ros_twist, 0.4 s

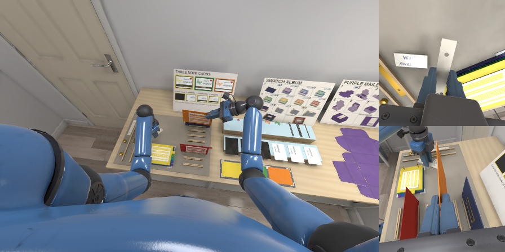R 553 4 253, -2 82 -57, 100 6 5, 5. L 478 314 77, 0 0 -100, -54 -84 0, 21. Base. Head 11 57. Camera 99 14 843, 53 11 -84, 20 -98 0

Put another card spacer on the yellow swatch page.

right_twist: {linear: {x: 0.000, y: 0.000, z: 0.000}, angular: {x: 0.00, y: 0.00, z: 0.00}}
right_gripper: {position: 0.000}
left_twist: {linear: {x: -0.113, y: 0.022, z: -0.002}, angular: {x: 0.00, y: -0.02, z: 0.71}}
left_gripper: {position: 0.000}
cmd_vel: {linear: {x: 0.000, y: 0.000}, angular: {z: 0.000}}
head: {pan: 0.00, tilt: 0.00}
